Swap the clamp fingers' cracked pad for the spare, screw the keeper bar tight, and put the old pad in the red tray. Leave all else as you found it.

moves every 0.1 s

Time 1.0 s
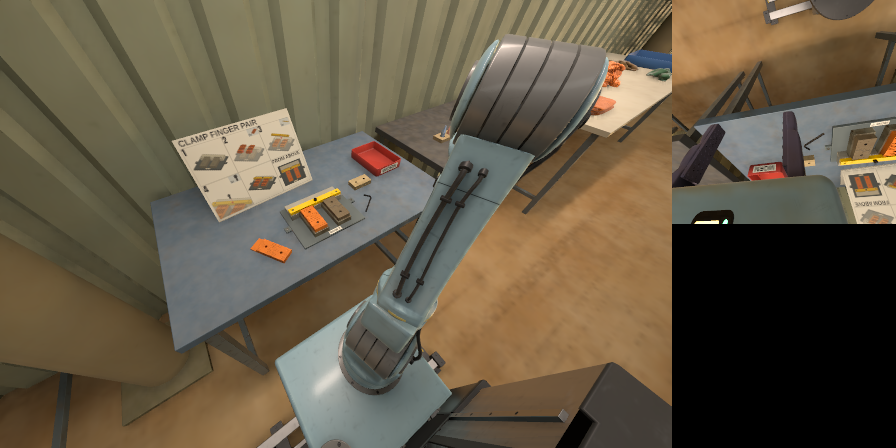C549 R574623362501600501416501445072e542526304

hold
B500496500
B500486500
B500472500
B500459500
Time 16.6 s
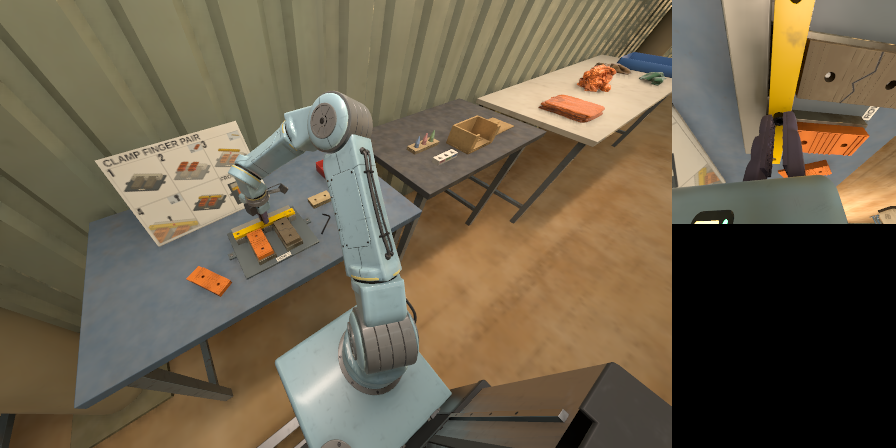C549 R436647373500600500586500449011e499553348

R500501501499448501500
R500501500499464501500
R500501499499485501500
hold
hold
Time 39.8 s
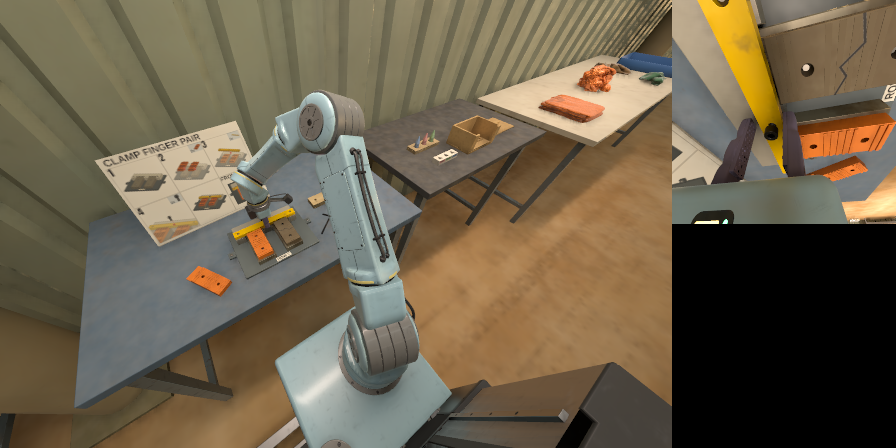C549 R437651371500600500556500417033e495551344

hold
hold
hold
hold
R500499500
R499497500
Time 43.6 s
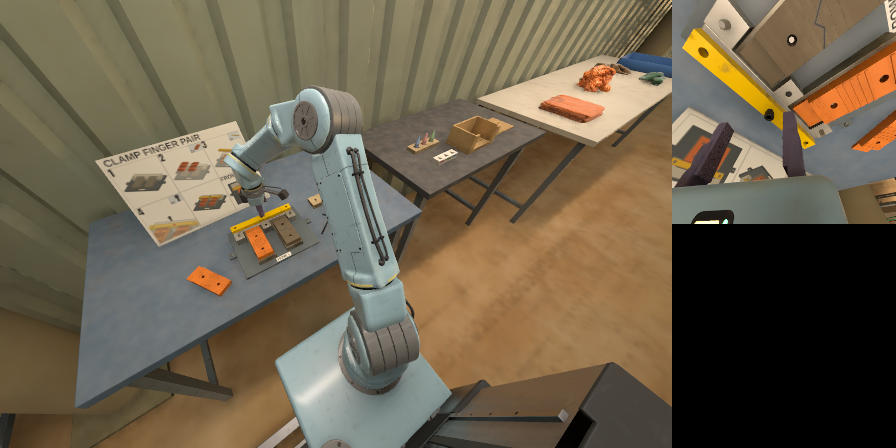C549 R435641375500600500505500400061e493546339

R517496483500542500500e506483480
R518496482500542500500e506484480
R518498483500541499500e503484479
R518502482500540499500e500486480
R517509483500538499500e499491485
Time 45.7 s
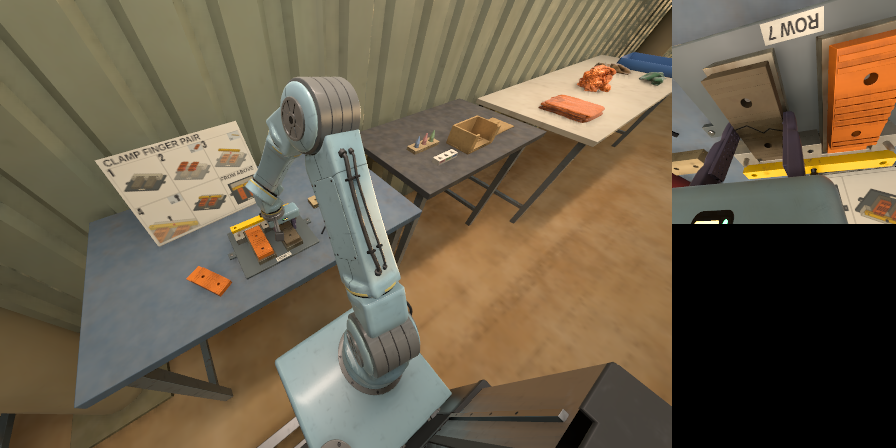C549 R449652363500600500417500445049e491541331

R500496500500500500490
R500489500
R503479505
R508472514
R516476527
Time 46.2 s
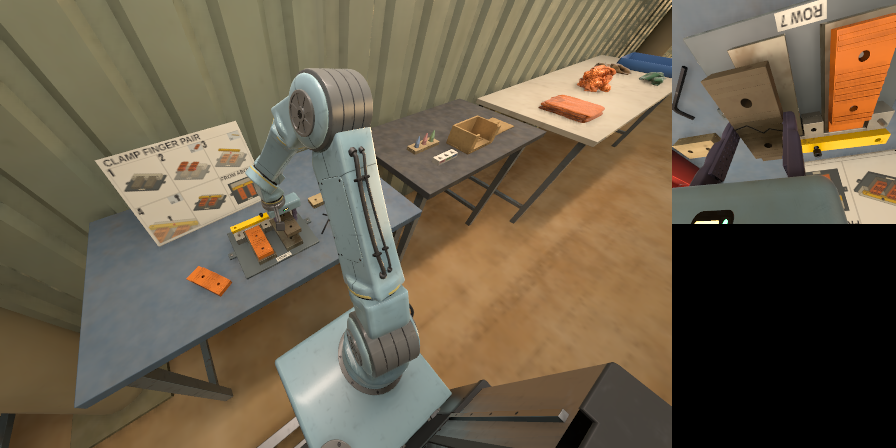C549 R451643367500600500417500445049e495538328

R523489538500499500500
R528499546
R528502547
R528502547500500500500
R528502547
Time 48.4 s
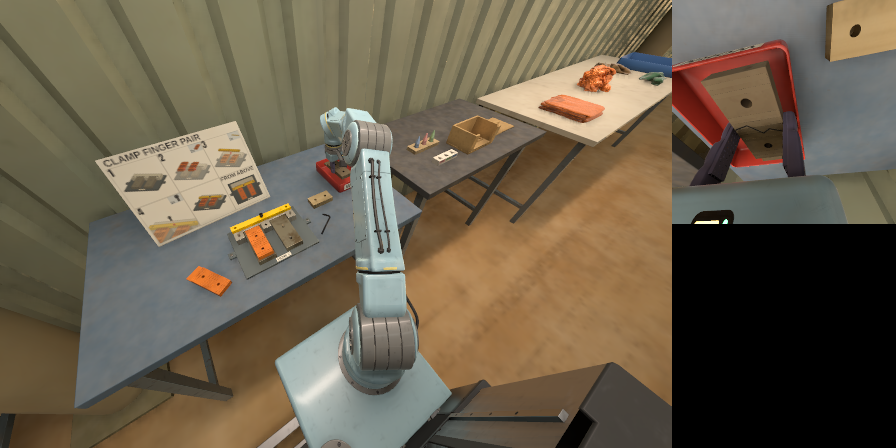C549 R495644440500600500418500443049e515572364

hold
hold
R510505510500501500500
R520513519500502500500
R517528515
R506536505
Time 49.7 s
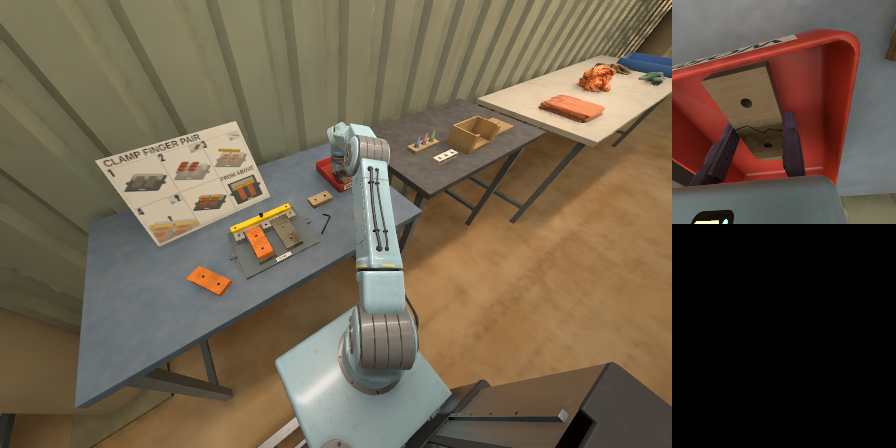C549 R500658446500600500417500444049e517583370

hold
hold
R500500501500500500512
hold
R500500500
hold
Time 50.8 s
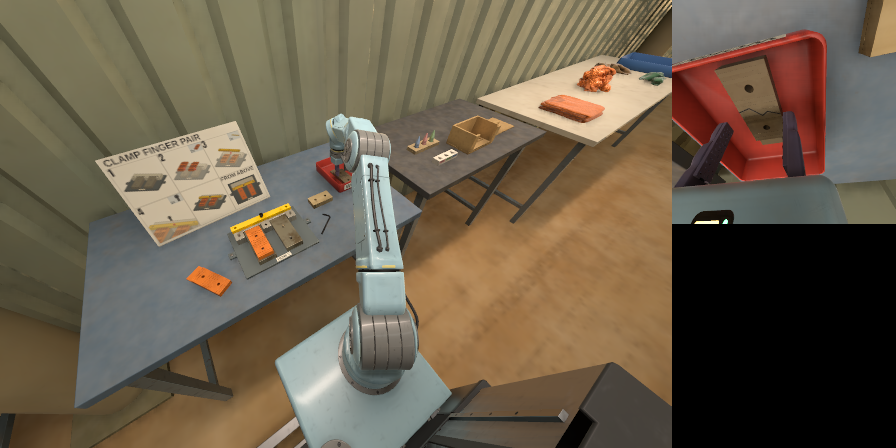C549 R499649444500600500417500444061e516579368

R499465479500497501500
R494468466500496501500
R483478459500495500500
R472489458499494500500
R467495458499494500500
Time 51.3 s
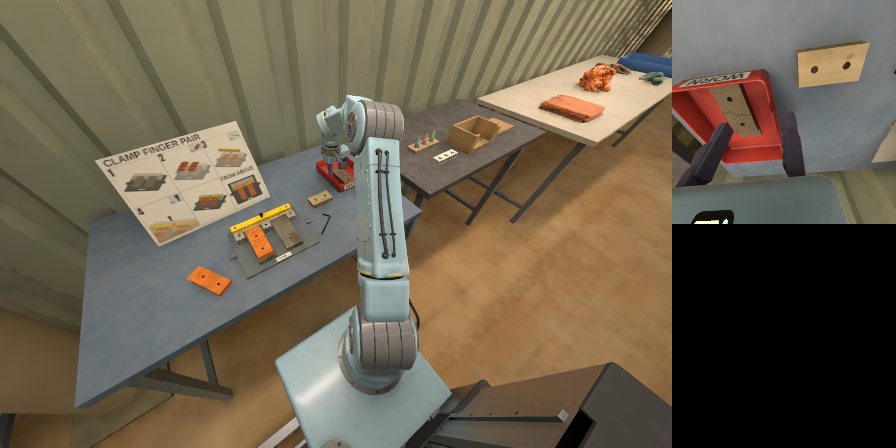C549 R491637425500600500423500437061e516558355

R466498458500495500500
R465499458500495500500
R465499458500495500500
R466498458499495500500e489483481
R465498458499495500500e488485482
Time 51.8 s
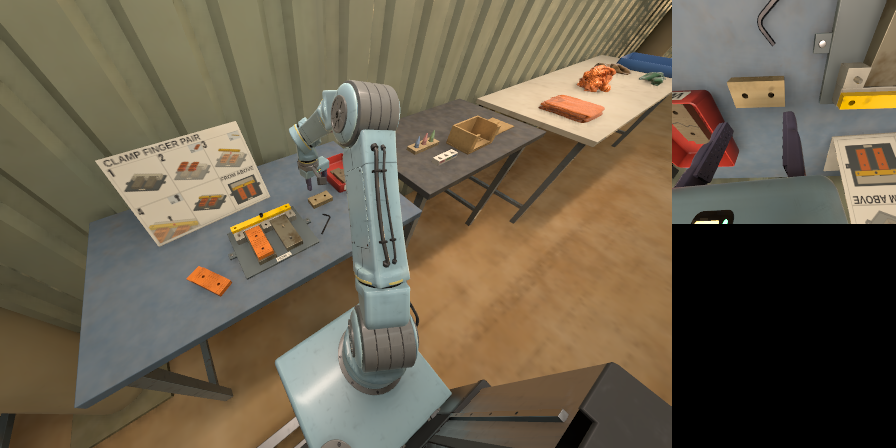C549 R472637402500600500429500430061e509546343

R465499459500495500500e486486482
R465499459500495500500e485488482
R466499459500495500500e485490482
R465498457500495500500e484491482
R465499458500495500500
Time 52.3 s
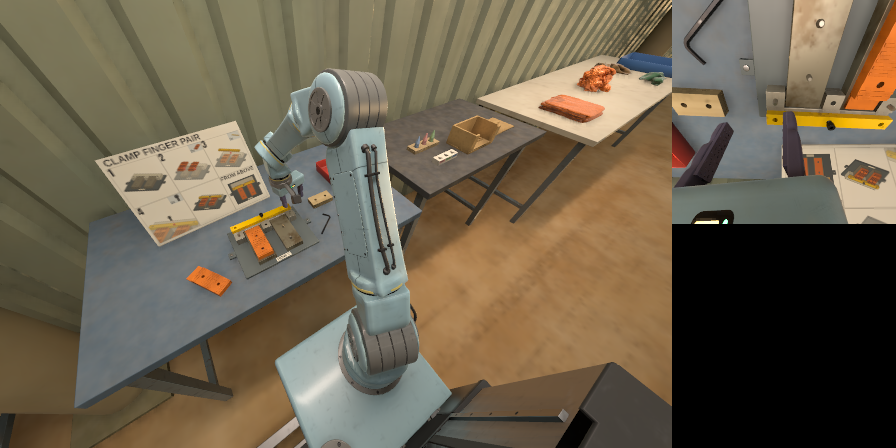C549 R453636379500600500436500423061e501539333

R466499459499494500500
R466499459499494500500
R465498458500495500500
R465499458500495500500
R465499458500495500500
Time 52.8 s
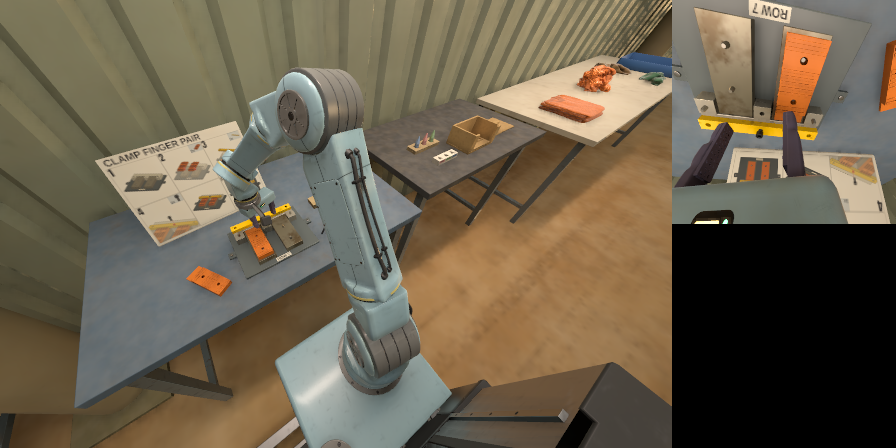C549 R434636356500600500444500417061e492537324

R466499459500495500500
R466499459500495500500
R465499459500495500500
R465499459500495500500
R465499458500495500500e478505491
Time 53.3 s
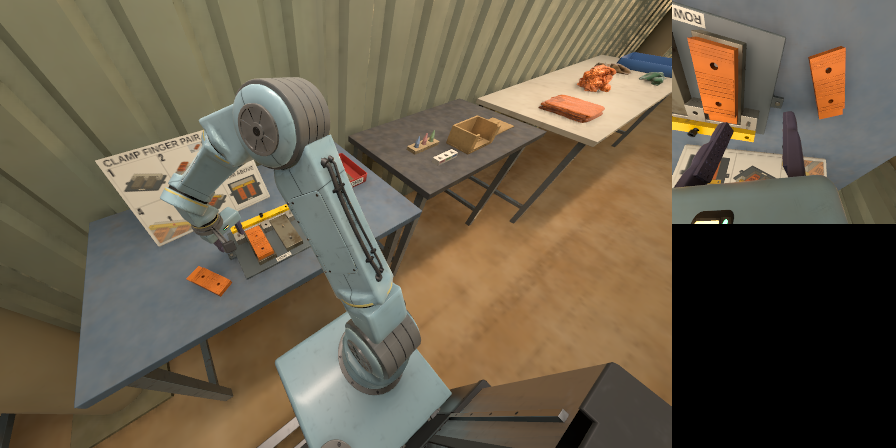C549 R415635333500600500452500412061e480537317

R465500458500495500500
R465500459499495500500
R469504463499495500500
R479515474500496500500
R489520486
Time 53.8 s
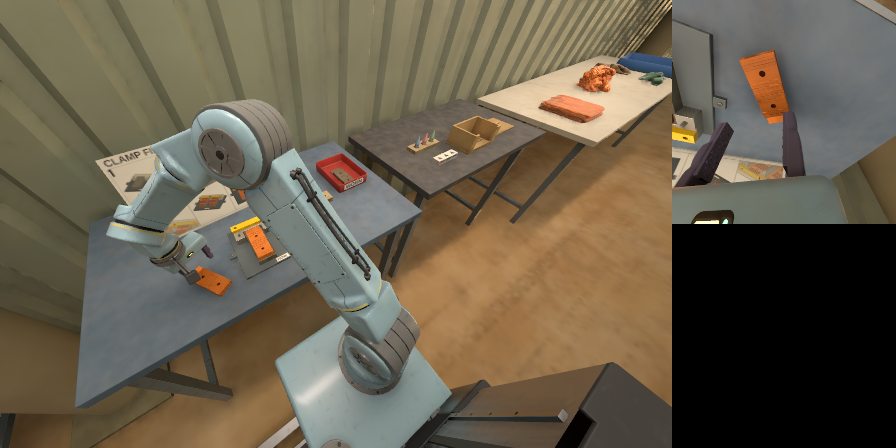C549 R400639315500600500459500409061e468542312

R495513495
hold
hold
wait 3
R501500500
hold
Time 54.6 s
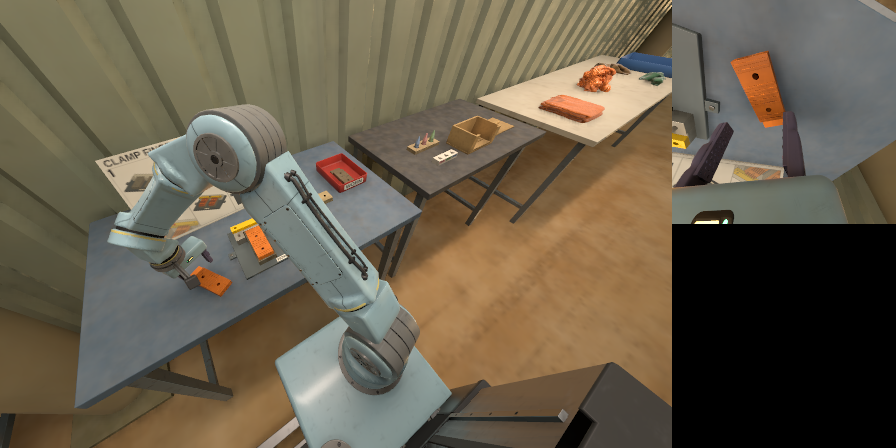C549 R399641314500600500459500409061e466543313

R501500500
hold
hold
R499514502
R497529503
R497537503
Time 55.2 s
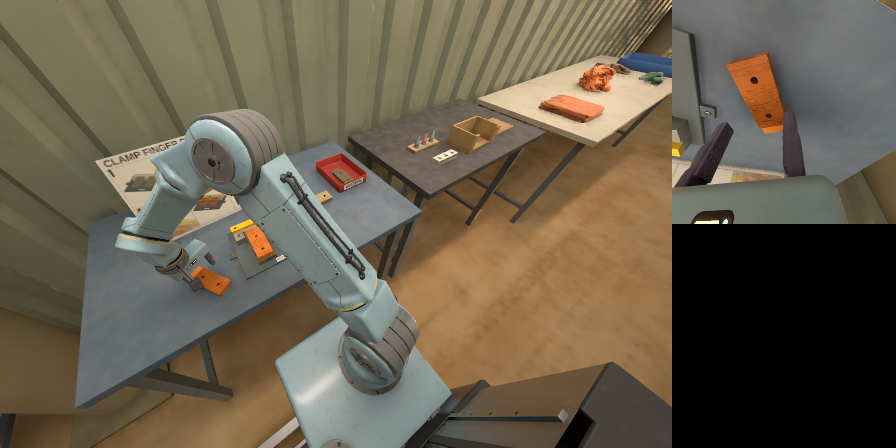C549 R399645315500600500459500409061e462546314

R499535502
R501527503
R501517504
R501508503
hold
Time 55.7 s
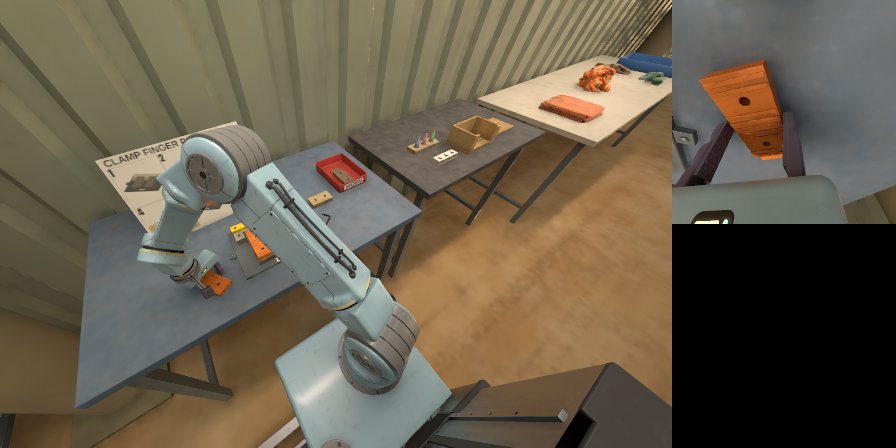C549 R399660317500600500459500409061e457552317

hold
hold
R500500500500499500460
R500500500500499500460
R500500500500500500460
hold
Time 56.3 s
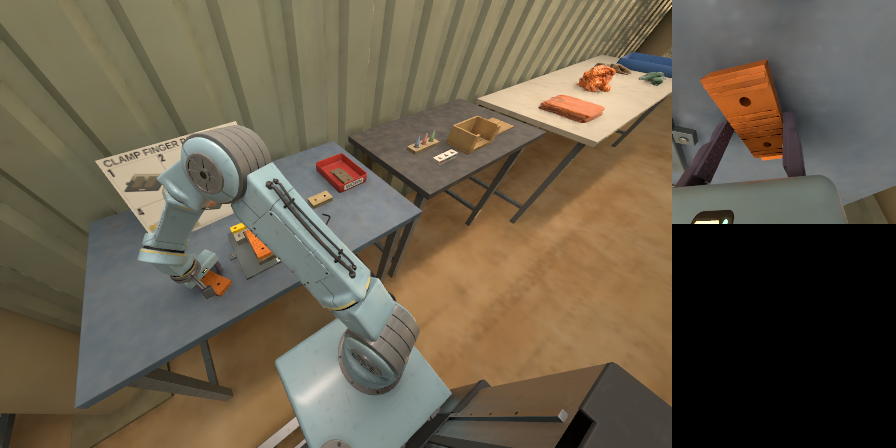C549 R399660317500600500460500408061e457552317

hold
R500500500500500500460
R500500500500500500490
R500500500500500500490
R500492500500501500490
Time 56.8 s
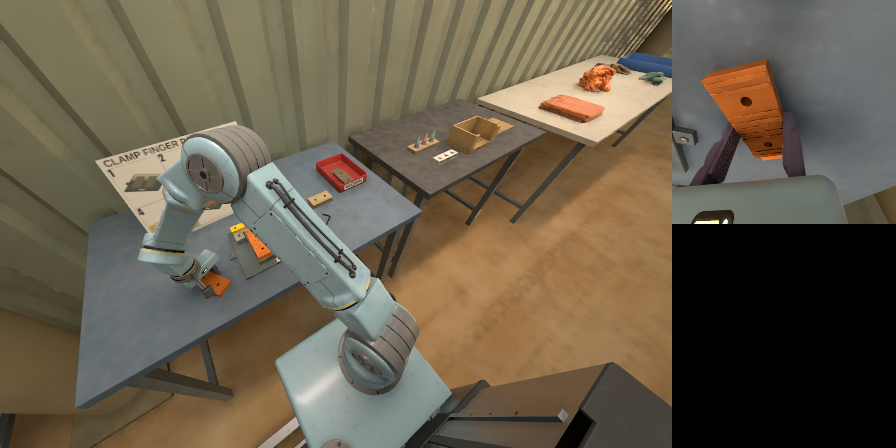C549 R399660317500600500460500408049e457552317

R500478500
R501464501500504500500
R503454503500508500500
R511457511500511500500
R524469523500512500500e530481502
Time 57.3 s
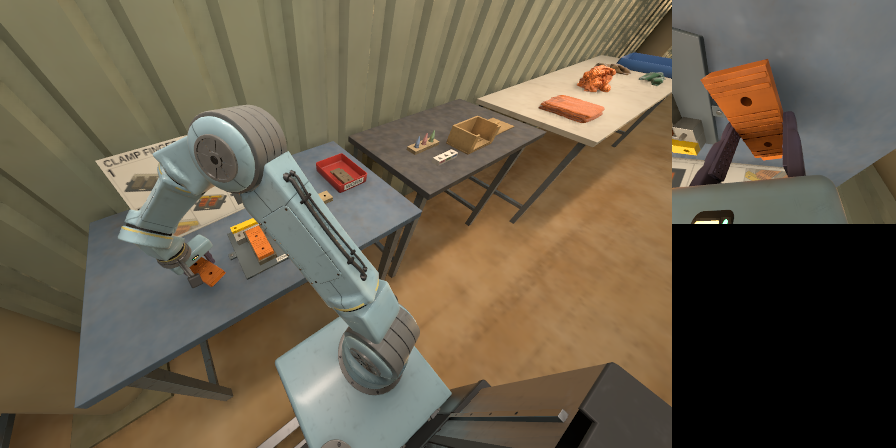C549 R401641319500600500450500414049e467543313

R534485532500511500500
R538494536500511500500
R538498535500510499500
R539500537500510499500
R539500537500510500500
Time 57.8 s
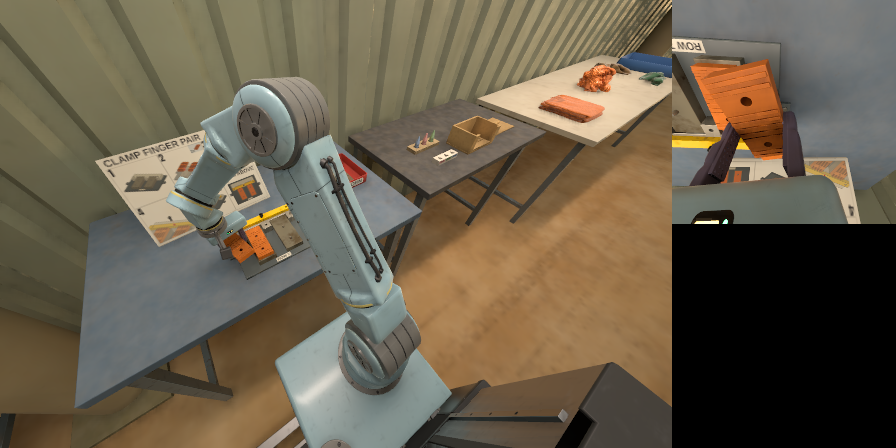C549 R421638338500600500433500426049e481537317

R539500536500510500500
R539500536500511500500
R539500536500511500500
R537503535501510500500
R534511532501509499500
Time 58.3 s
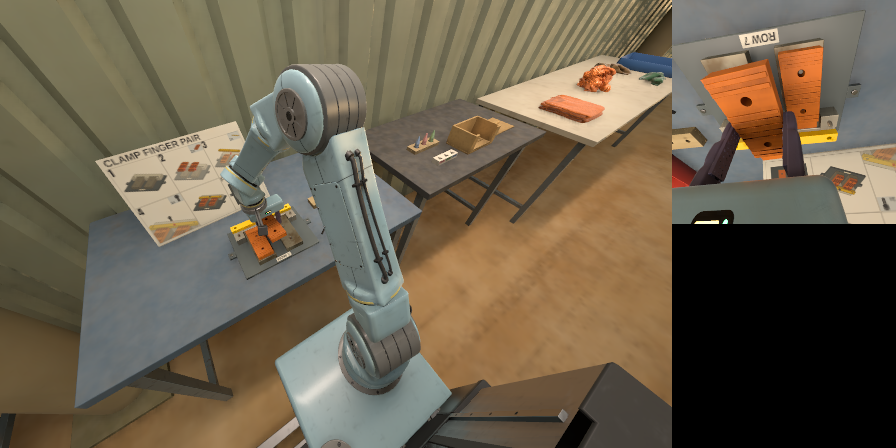C549 R440638355499600500421499439049e493535322

R524520523500506499500
R512528511
R503525502
R500512499
R500502500
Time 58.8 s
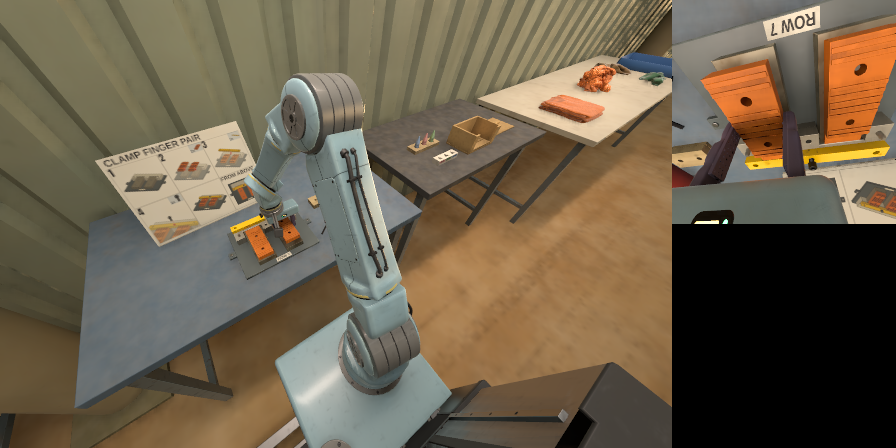C549 R449649363500600500417500444049e492539329

hold
hold
R500501499
R500503499500501500500
R500505500
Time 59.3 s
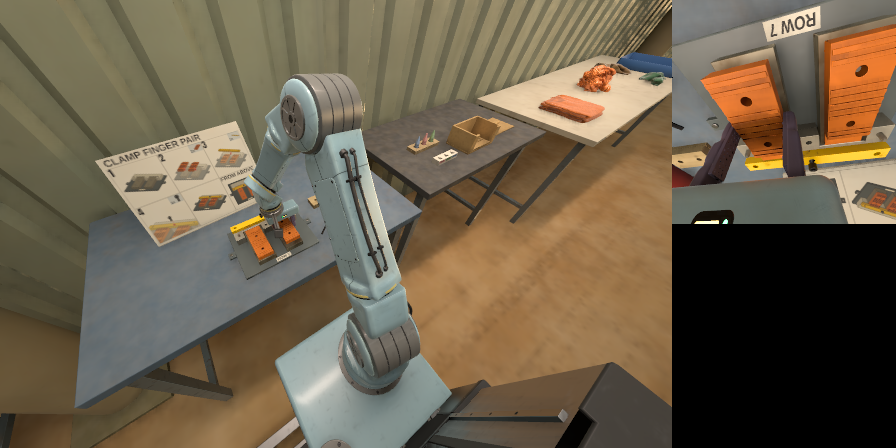C549 R449650363500600500417500445049e492539329

R500505500
R500505500
R500505500
R501505500
R501503500
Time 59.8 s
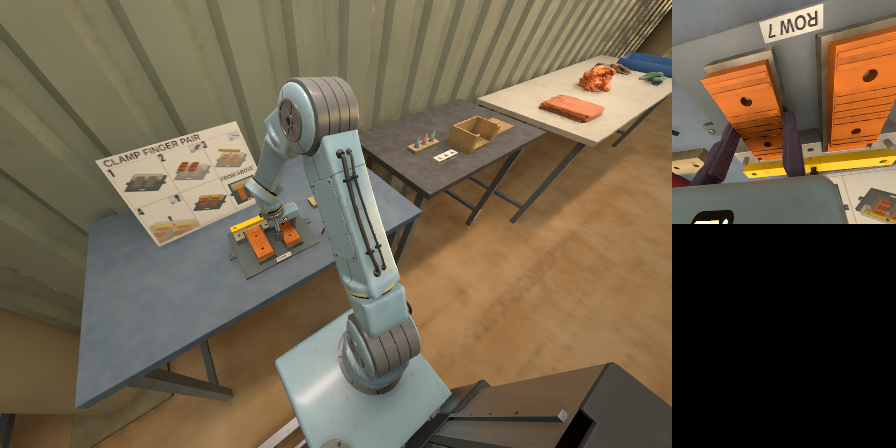C549 R449652363500600500417500445049e490541330

R500502500
hold
hold
R500500500
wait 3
R500500500500500500511
hold
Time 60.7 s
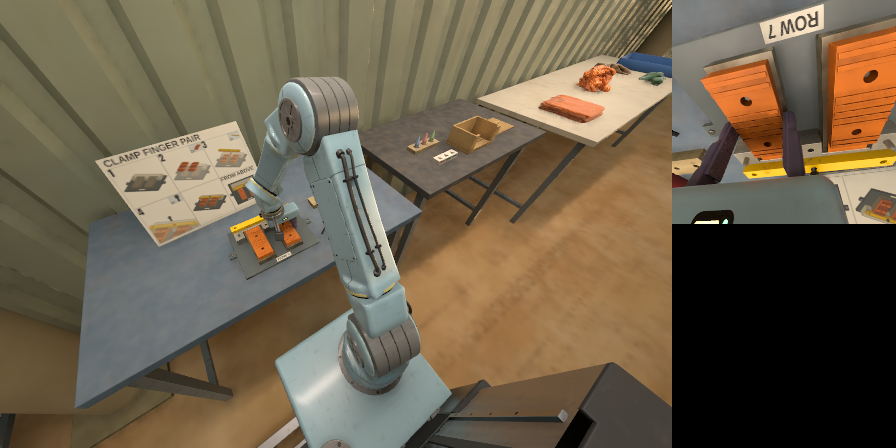C549 R449652363500600500417500445057e490541330

hold
hold
R499498500
R498491499
R497483498500495500500
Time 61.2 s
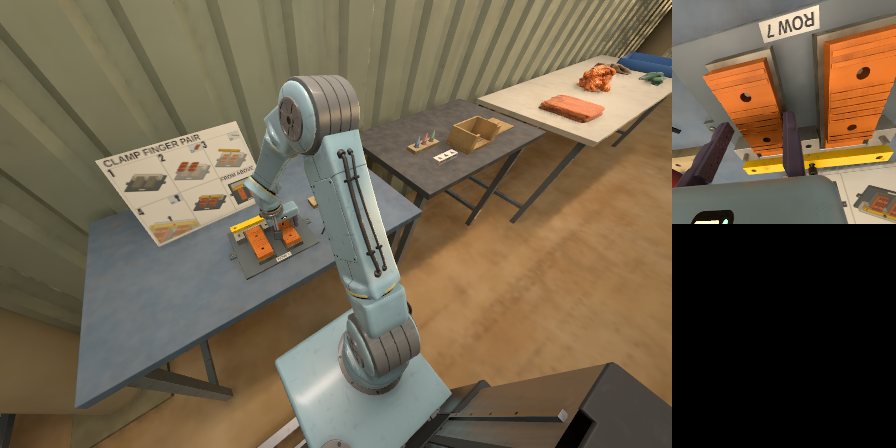C549 R448650363500600500417500444060e491540329

R498477499500480501500
R497476503500466501500
R495481509500459500500
R491489514500457500500
R488494520499456500500
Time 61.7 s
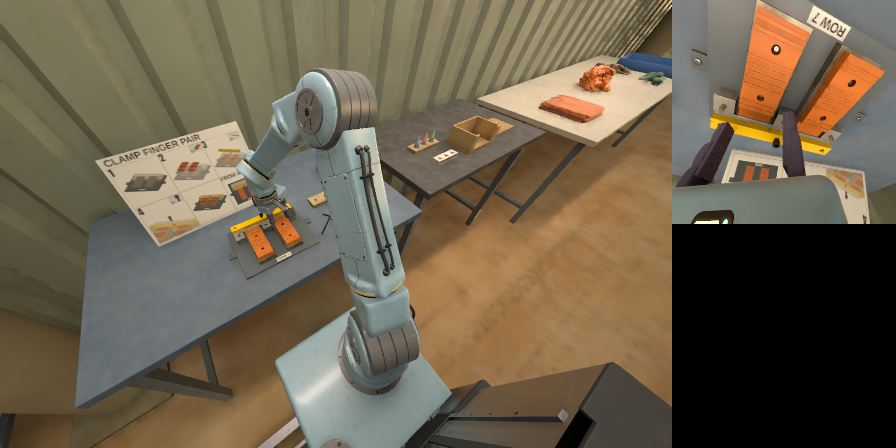C549 R445640367500600500470500405060e497538330

R488496522500457501500
R487497523500456501500
R487497523500456501500
R487498521500460500500
R490498518500467500500
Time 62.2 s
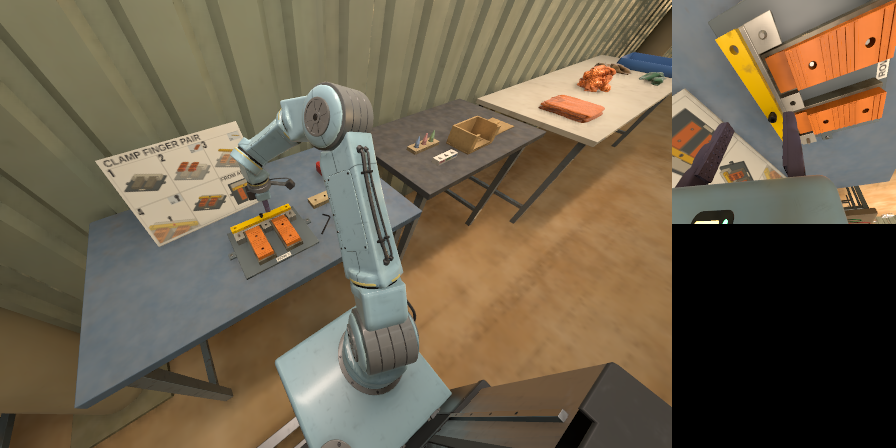C549 R438638379500600500546500411060e498547341

R495499510500481501500
R499500503
hold
hold
R493508495500500499476
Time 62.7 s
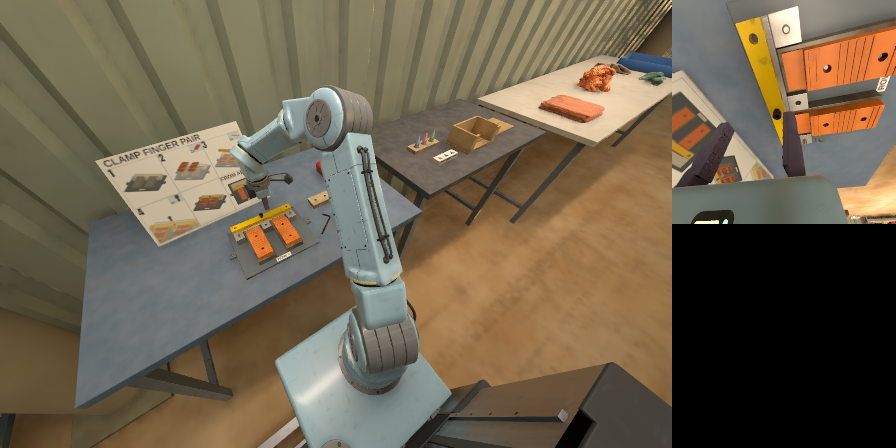C549 R437638381500600500555500417060e498549343

R486517491500501499500
R486524492
R492526495
R495522498
R497516501
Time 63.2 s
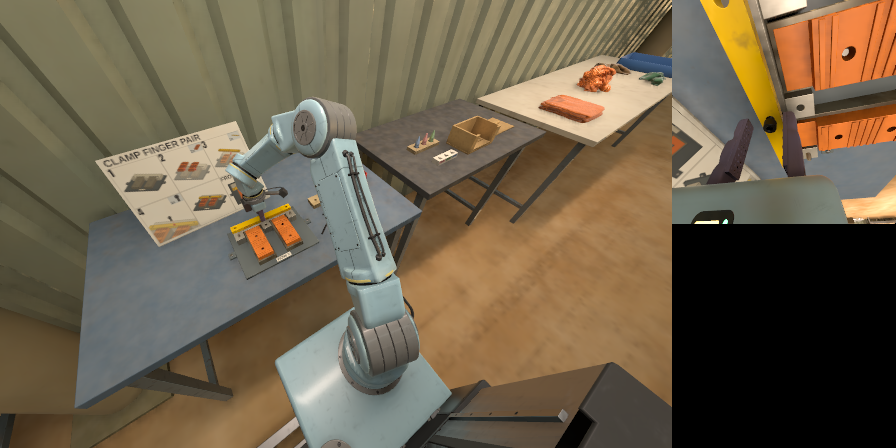C549 R432650378500600500555500416036e492554346

R499509502
hold
hold
hold
R500500500500500500464
hold
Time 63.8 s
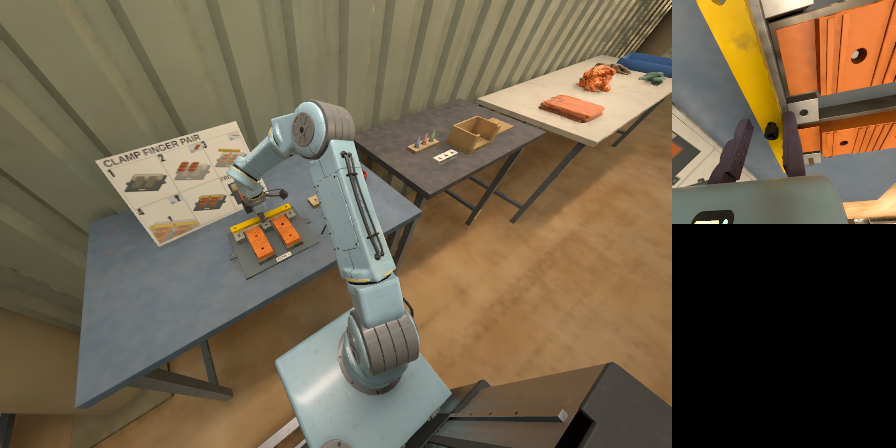C549 R431652378500600500555500416034e491555347

hold
hold
hold
hold
R500495500
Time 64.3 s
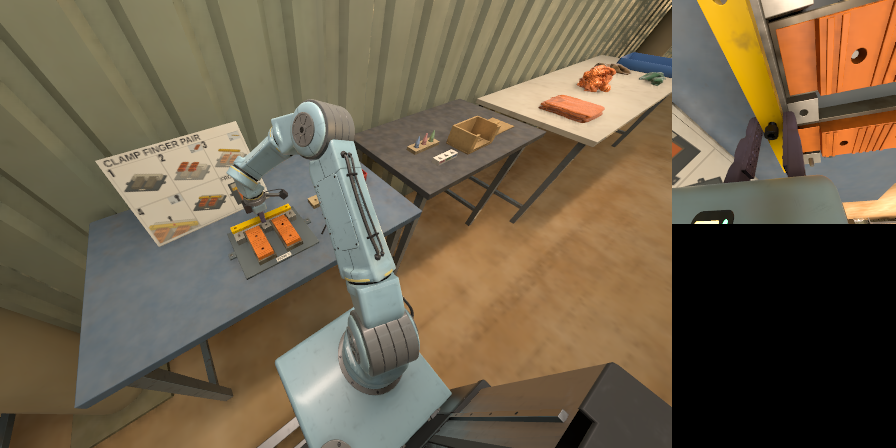C549 R431652378500600500555500416024e491555347

R501487499
R503483495e509490494
R508486488
R510494485
R510499486501499500500
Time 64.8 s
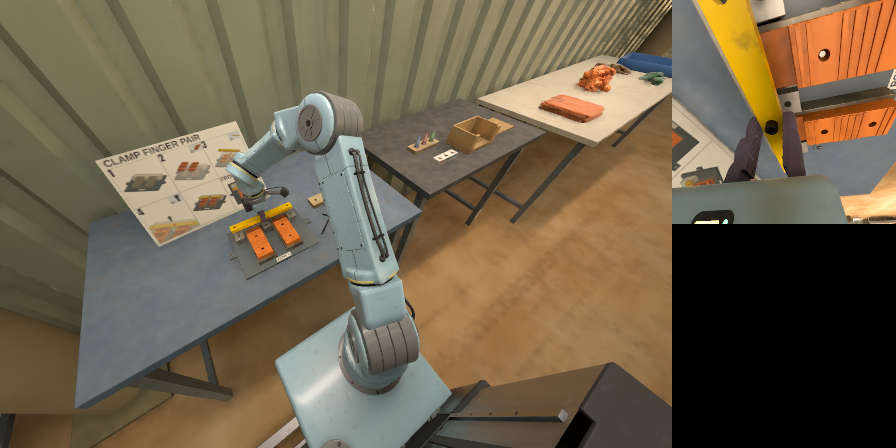C549 R434647374500600500555500416024e494551344

R507502490
R503501495
hold
hold
hold
R500500500500500501500
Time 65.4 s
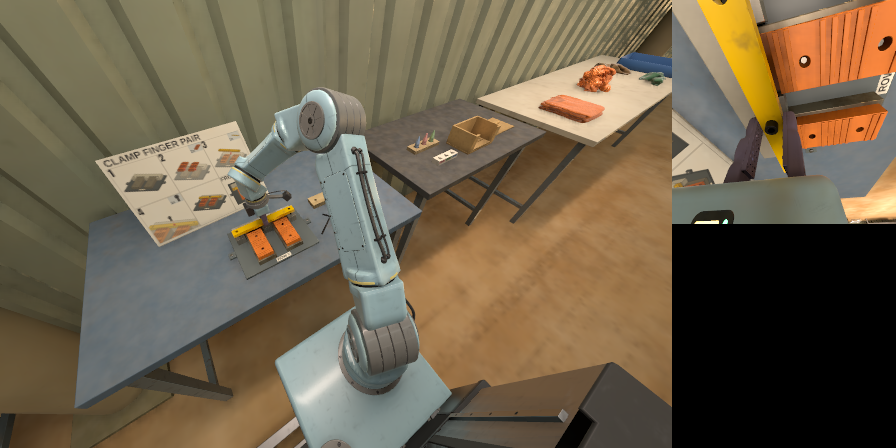C549 R436648371500600501556500417024e495549343

R500502501
R501503501
R501504500
R500504500
R500505501
